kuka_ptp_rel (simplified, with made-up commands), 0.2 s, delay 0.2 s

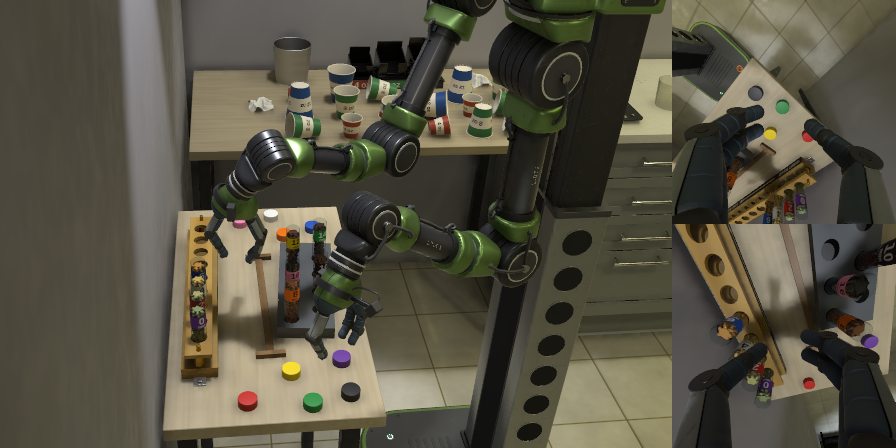R joints -36 24 88 -29 -85 -136, 570 68 1058, -1 0 -100, -97 22 1, 36, tips 0 -27 145, 12 26 147, -12 26 147. L joints 20 -8 131 -11 -86 -165, 412 365 1070, -1 -1 -100, 78 62 -1, 44, tips 0 31 145, 12 -30 147, -12 -30 147. Torso joints 771. Base. Camera 591 1386 1984, -14 -83 -54, -99 13 4

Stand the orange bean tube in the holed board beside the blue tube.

R: PTP_REL {A1 -3.50, A2 -2.33, A3 2.23, A4 -1.86, A5 -2.05, A6 3.32}
R: GRIP(36.4)
L: GRIP(44.2)
